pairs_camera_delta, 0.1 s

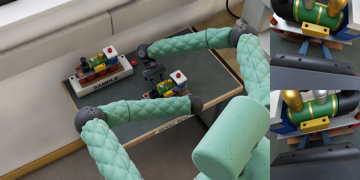R 139 -7 1868, 44 89 11, -85 45 -28, 40. L 189 54 1820, -35 -7 93, 85 -45 29, 39. Base. Camera 1552, -4 -59 -81

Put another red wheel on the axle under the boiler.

R: position x=+0 y=+0 z=+0 grip=-10 | L: position x=+0 y=-1 z=+0 grip=-10 | base forward=+0 left=+0 turn_left=+0.0
